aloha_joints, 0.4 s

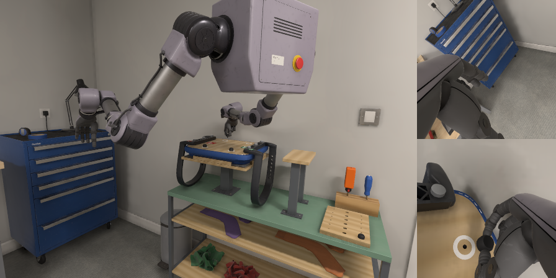R joints 37 11 60 -4 -63 22, 670 -417 1018, 0 0 -100, 90 -43 0, 10, tips 15 27 108, 22 61 110, 5 44 69, -11 41 62, -27 38 56. L joints 24 24 90 24 -77 0, 593 424 1066, 0 0 -100, -100 0 0, 96, tips 15 12 123, 26 -105 124, 5 -106 125, -16 -106 122, -40 -102 103. Torso joints 613. Base. Camera -519 555 1263, 81 -55 -17, -56 -83 2
[0.415, 0.423, 1.575, 0.422, -1.342, 0.003, 1.00, 0.015, 0.012, 0.123, 0.026, -0.105, 0.124, 0.005, -0.106, 0.125, -0.016, -0.106, 0.122, -0.040, -0.102, 0.103, 0.653, 0.196, 1.050, -0.072, -1.106, 0.391, 0.11, 0.015, 0.027, 0.108, 0.022, 0.061, 0.110, 0.005, 0.044, 0.069, -0.011, 0.041, 0.062, -0.027, 0.038, 0.056, 0.613, 0.000, 0.000, 0.000]

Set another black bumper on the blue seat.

[0.414, 0.424, 1.575, 0.423, -1.343, 0.003, 1.00, 0.015, 0.012, 0.123, 0.026, -0.105, 0.124, 0.005, -0.106, 0.125, -0.016, -0.106, 0.122, -0.040, -0.102, 0.103, 0.649, 0.192, 1.030, -0.087, -1.083, 0.395, 0.07, 0.016, 0.030, 0.107, 0.022, 0.059, 0.109, 0.005, 0.044, 0.069, -0.011, 0.041, 0.062, -0.027, 0.038, 0.056, 0.613, 0.000, 0.000, 0.000]
